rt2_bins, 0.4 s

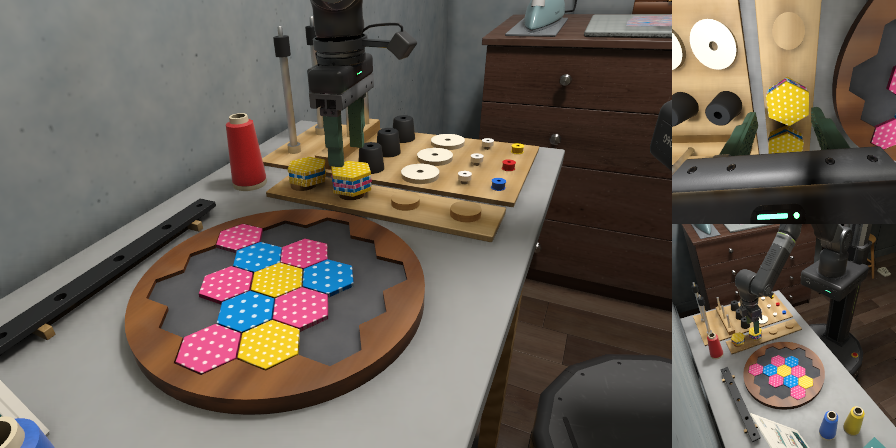R 623 -34 79, 0 0 -100, 32 95 0, 64. Camera 556 608 334, 12 -85 -51, -99 -10 -7

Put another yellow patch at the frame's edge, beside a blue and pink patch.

0 127 130 127 128 128 128 106
